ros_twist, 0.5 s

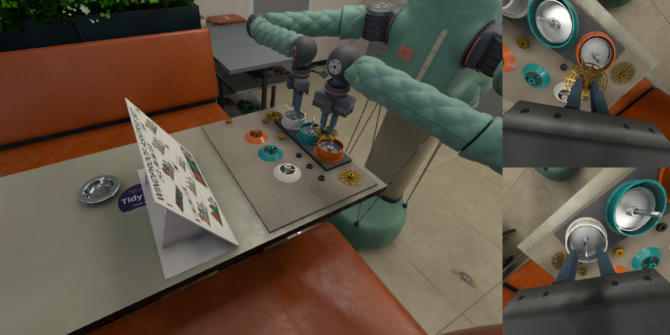R 578 -183 859, 0 0 -100, 50 87 0, 34. L 652 34 897, 1 0 -100, -24 97 0, 16. Base. Camera 1242 450 1351, -43 -60 -68, -82 57 1

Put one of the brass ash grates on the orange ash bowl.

right_twist: {linear: {x: 0.022, y: -0.137, z: 0.002}, angular: {x: 0.00, y: 0.00, z: 0.00}}
right_gripper: {position: 0.034}
left_twist: {linear: {x: -0.071, y: 0.009, z: 0.000}, angular: {x: 0.00, y: 0.00, z: 0.00}}
left_gripper: {position: 0.000}
cmd_vel: {linear: {x: 0.000, y: 0.000}, angular: {z: 0.000}}
